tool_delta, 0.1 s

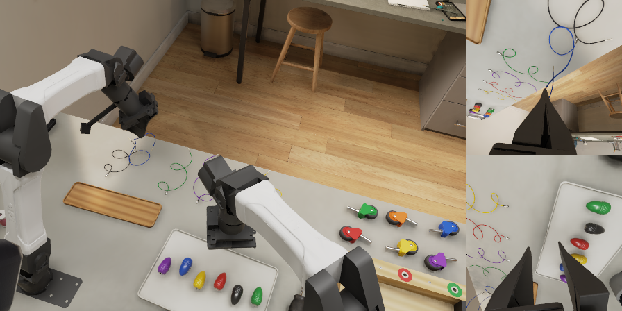R 86 751 396, -1 99 15, 7 15 -99, 43. L -204 748 688, 46 89 8, -21 2 98, 0. Camera 870, 5 76 64, 100 -7 0

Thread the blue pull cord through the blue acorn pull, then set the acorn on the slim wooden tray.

R474500507499504473500 L527482527505514510500
